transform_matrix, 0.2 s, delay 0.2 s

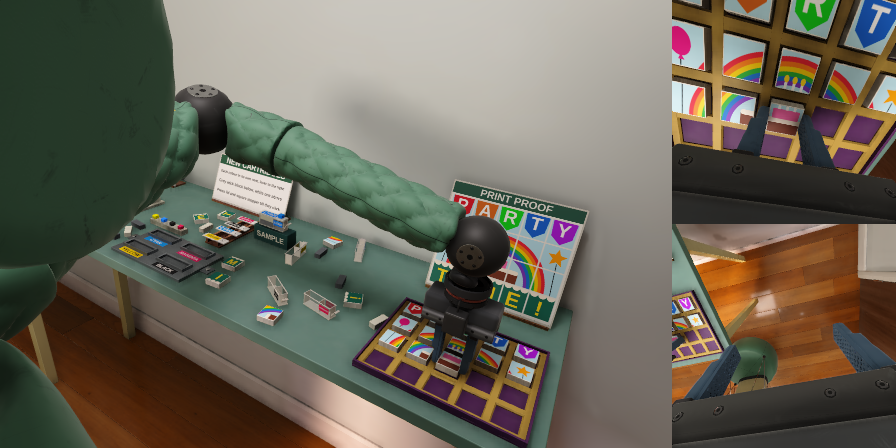R 697 -508 293, 0 0 -100, 0 -100 0, 110. L 641 -113 24, -1 0 -100, 0 -100 0, 35. Base. Camera 56 -213 511, 79 45 -42, 52 -85 7
right matrix: 1.000 0.000 -0.002 0.697 0.000 -1.000 0.003 -0.508 -0.002 -0.003 -1.000 0.293; gripper: 0.110
left matrix: 1.000 0.000 -0.007 0.641 -0.001 -1.000 -0.004 -0.113 -0.007 0.004 -1.000 0.024; gripper: 0.035
base: 0.000 0.000 0.000

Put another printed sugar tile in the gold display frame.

right matrix: 1.000 0.000 -0.002 0.697 0.000 -1.000 0.003 -0.508 -0.002 -0.003 -1.000 0.294
left matrix: 1.000 0.000 -0.007 0.641 -0.001 -1.000 -0.003 -0.113 -0.007 0.003 -1.000 0.021; gripper: 0.050
